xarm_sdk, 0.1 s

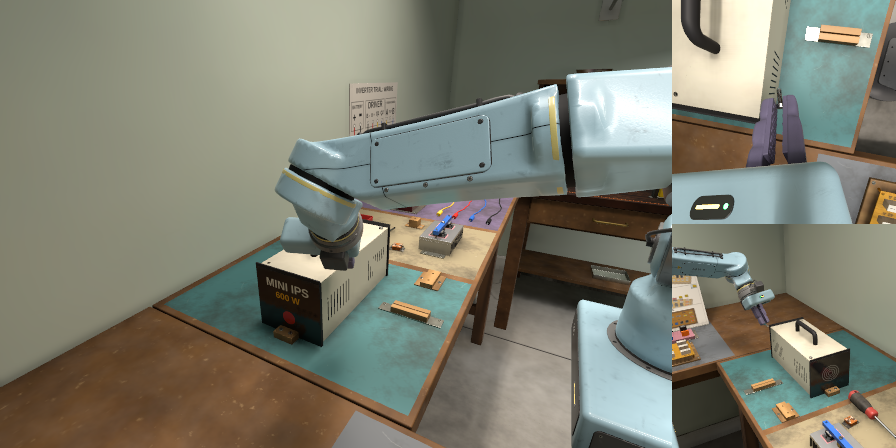R 519 259 957, 18 -58 -79, -95 -32 1, 7. Camera 276 684 1209, 48 -79 -37, -86 -52 -1
arm.set_servo_cartesian([518.7, 259.3, 956.5, 178.9, -37.6, -70.6])
arm.set_gripper_position(88)

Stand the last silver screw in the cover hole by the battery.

arm.set_servo_cartesian([549.0, 258.4, 965.2, 177.8, -23.3, -68.2])
arm.set_gripper_position(0)
